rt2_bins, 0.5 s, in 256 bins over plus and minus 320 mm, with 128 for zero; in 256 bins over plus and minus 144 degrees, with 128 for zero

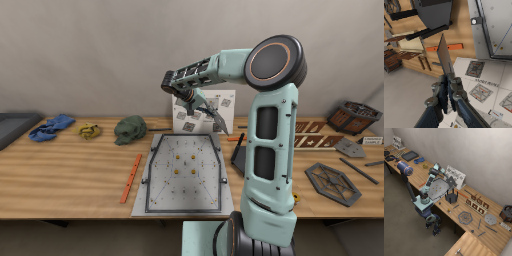R 549 27 1102, 23 -67 -70, 0 72 -69, 3. Base. Camera 3 135 1512, 73 0 -69, 0 -100 0

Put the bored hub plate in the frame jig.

0 97 160 112 129 128 128 254 128 128 128
